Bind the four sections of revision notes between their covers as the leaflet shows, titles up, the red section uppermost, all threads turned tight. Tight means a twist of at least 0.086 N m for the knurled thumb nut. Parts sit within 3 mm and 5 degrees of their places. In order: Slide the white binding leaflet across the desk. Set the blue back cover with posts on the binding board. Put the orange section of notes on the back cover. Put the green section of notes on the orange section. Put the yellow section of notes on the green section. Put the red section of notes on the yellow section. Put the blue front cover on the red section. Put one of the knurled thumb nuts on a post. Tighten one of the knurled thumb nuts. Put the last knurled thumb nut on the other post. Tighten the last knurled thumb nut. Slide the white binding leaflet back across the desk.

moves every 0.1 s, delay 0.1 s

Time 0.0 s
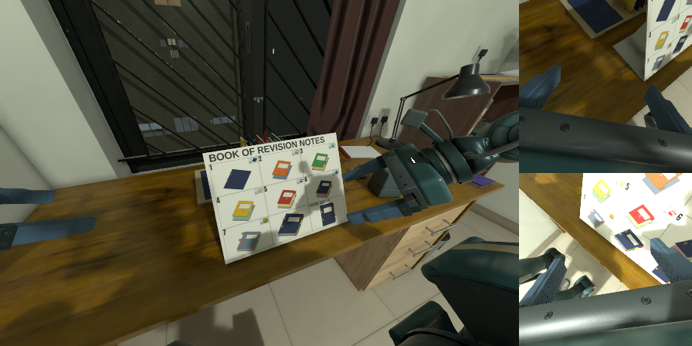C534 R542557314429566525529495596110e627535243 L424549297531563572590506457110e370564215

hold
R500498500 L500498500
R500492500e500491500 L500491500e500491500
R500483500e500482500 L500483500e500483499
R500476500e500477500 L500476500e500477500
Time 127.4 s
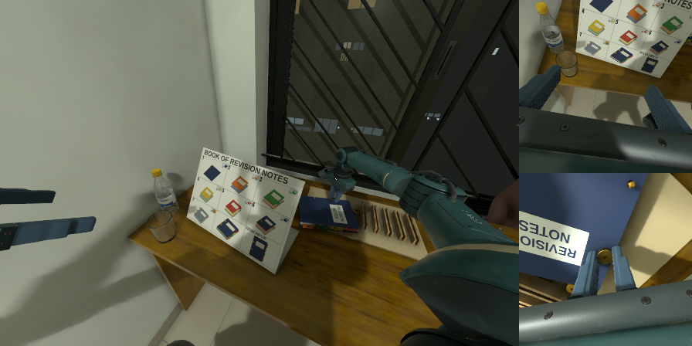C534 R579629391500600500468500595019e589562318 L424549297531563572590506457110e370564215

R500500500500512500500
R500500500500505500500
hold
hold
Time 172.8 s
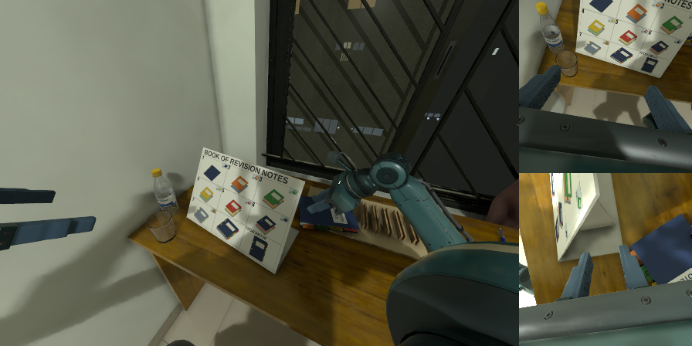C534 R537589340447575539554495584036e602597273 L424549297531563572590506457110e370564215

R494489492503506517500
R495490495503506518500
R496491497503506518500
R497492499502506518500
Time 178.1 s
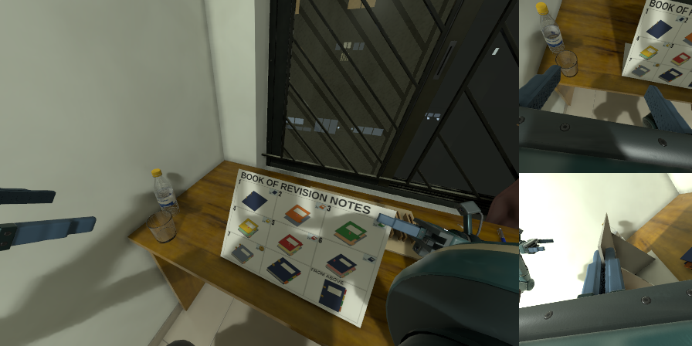C534 R572577318412492547537550578003e584610234 L424549297531563572590506457110e370564215

R542500486501498501500e518491503
R540499487
R531500490500499501500e517489498
R520500494e516487493
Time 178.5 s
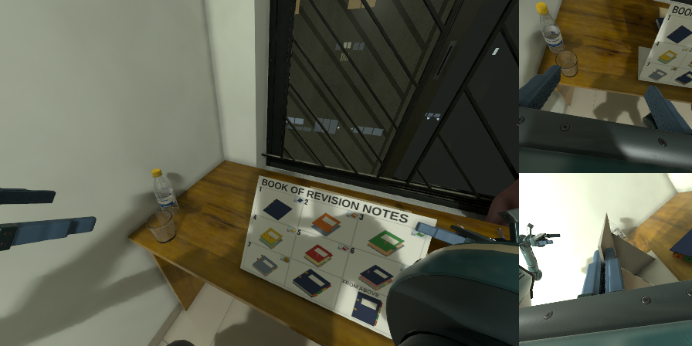C534 R589577312411492544535550579003e593605234 L424549297531563572590506457110e370564215

R510500498e509491494
Re503497497
R500500500
hold
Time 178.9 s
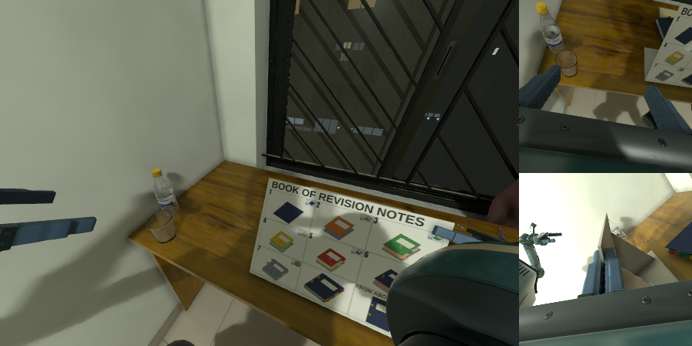C534 R593577311410492544534550579003e595603232 L424549297531563572590506457110e370564215

hold
B496496500
B488489500
B480480500
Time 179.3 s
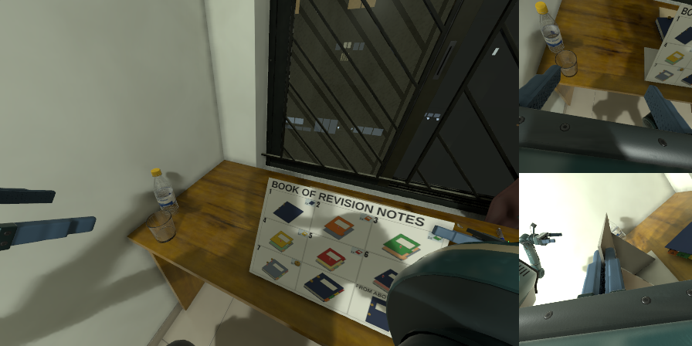C534 R593577311411492544534550579003e596603232 L424550297531563571590505457110e371564214

B473474500
B469470499
B466468499
B467469500
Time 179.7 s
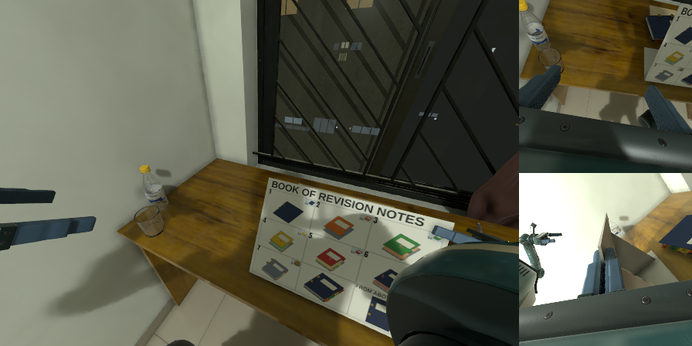C534 R593577311411492544534550579003e595603232 L424549297531563572590506457110e370564215

B470472500
B476477500
B483483500
B492492500
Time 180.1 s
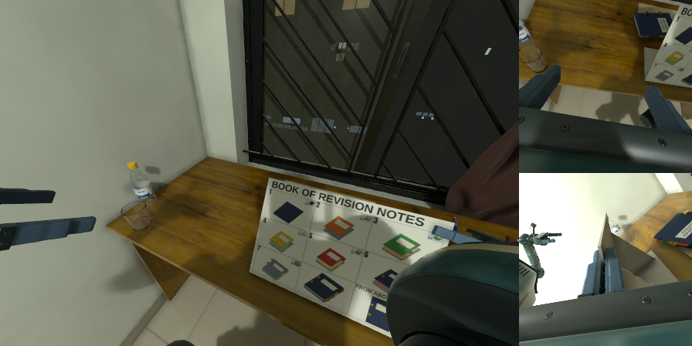C533 R593578311411492544534550579003e595603233 L424549297530563572590506457110e370564215

hold
hold
hold
hold
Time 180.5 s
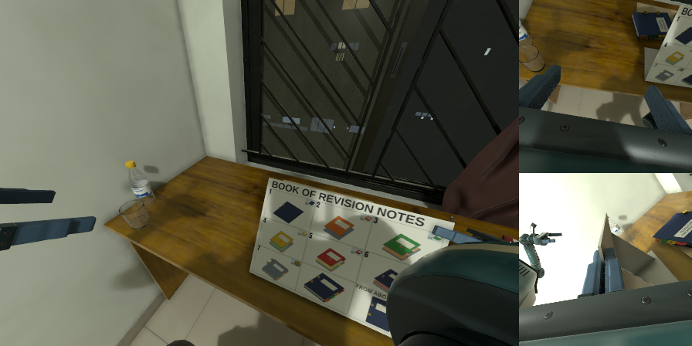C534 R593577311411492544534550579003e595603232 L424549297531563572590506457110e370564215

hold
hold
R500500500500500500533
hold
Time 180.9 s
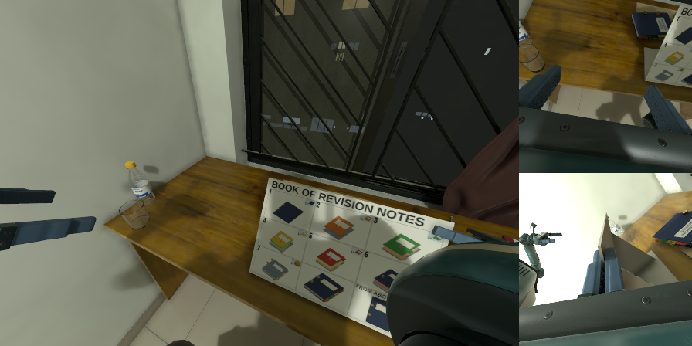C534 R593577311411492544534550579008e595603232 L424549297531563572590506457110e370564215

hold
hold
hold
hold
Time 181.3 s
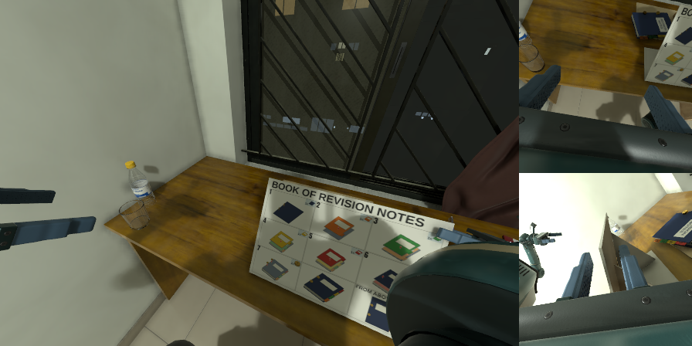C534 R593577311410492544534550579036e595603233 L424549297531563572590506457110e370564215

R501500499
R507498498
R515496496
R526492493500501499503
R530488491499502498518
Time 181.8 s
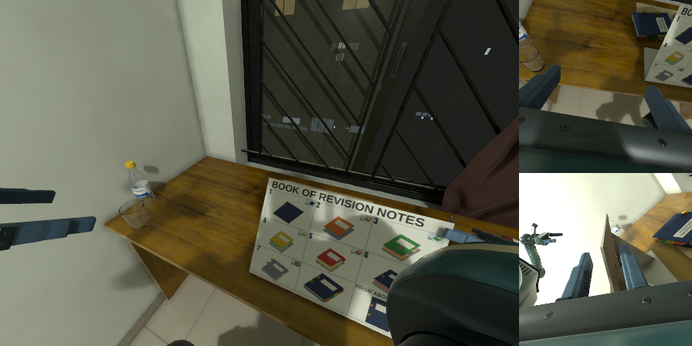C534 R598576310411492544534550579036e598600233 L424549297531563572590506457110e370564215

R520481492496506494500
R506476494494510490525
R498474496493512488500
R498474496493512488522
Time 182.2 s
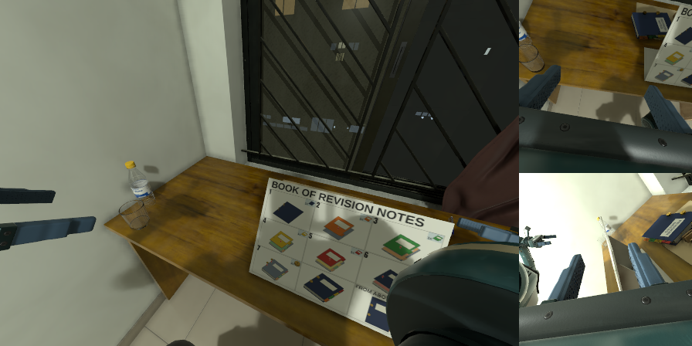C534 R604568306415504553548550572067e603594227 L424549297531563572590506457110e370564215

R498476497493511488500
R499478497494510490511
R499483497496508493500
R499490498497505496500
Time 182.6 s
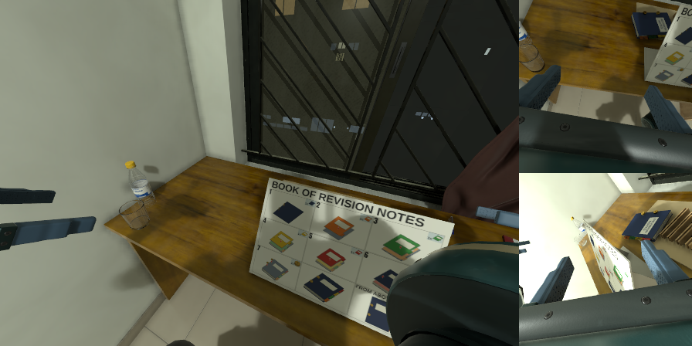C534 R604558305427523565567547558090e606587221 L424549297531563572590506457110e370564215

R499496499499502498500
R500499500
hold
hold
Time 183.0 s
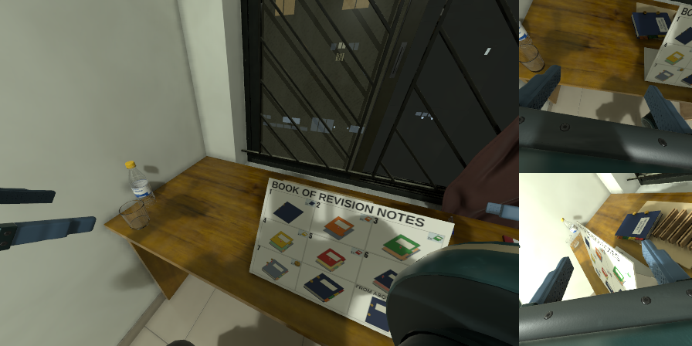C534 R604556305430527566570546555090e606586220 L424549297531563572590506457110e370564215

hold
hold
hold
hold
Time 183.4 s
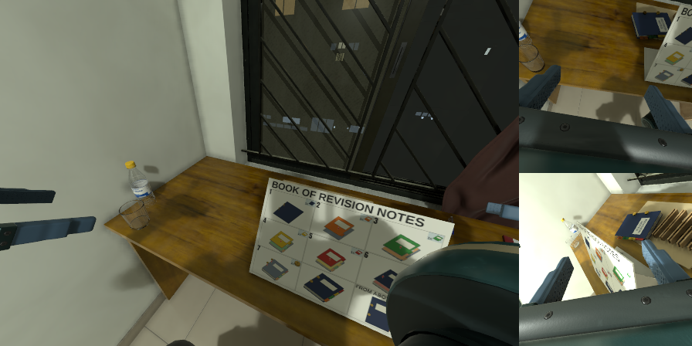C534 R604556305430526566570546555090e606586220 L424549297531563572590506457110e370564215

hold
hold
hold
hold
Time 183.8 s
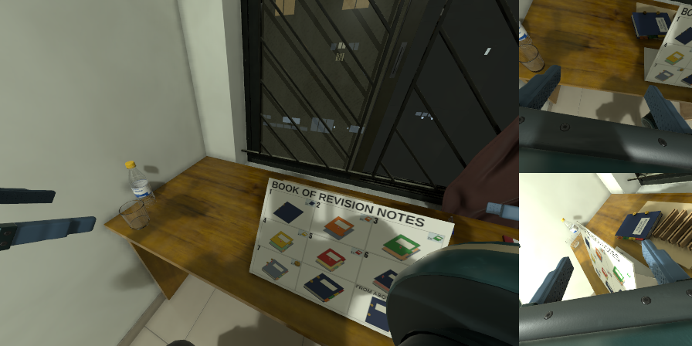C534 R604556305430526566570546555090e606586220 L424549297531563572590506457110e370564215

done
